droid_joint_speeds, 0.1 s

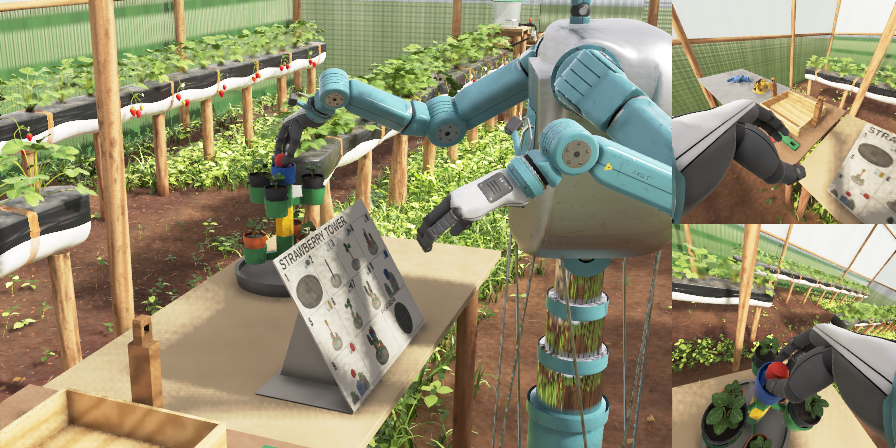R joints 56 8 -31 71 -8 -91 87, 661 -211 1045, 33 14 -93, 48 -88 4, 24, tips 17 27 124, 24 67 125, 3 65 125. L joints -49 35 74 130 75 -61 48, 278 523 1111, 50 -41 -76, -65 -76 0, 53, tips 15 -13 124, 21 -81 125, 4 -81 125. Torso joints 395. Base. Camera 258 1781 1520, 13 -94 -30, -99 -14 0

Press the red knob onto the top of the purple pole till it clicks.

[-0.03, -0.01, -0.01, -0.06, -0.02, 0.07, 0.03, 0.90, 0.000, 0.000, 0.000, 0.000, 0.000, 0.000, 0.000, 0.000, 0.000, 0.00, 0.01, 0.00, 0.00, -0.01, 0.00, 0.01, 0.44, 0.000, 0.000, 0.000, 0.000, 0.000, 0.000, 0.000, 0.000, 0.000, -0.001, 0.000, 0.000, 0.00]
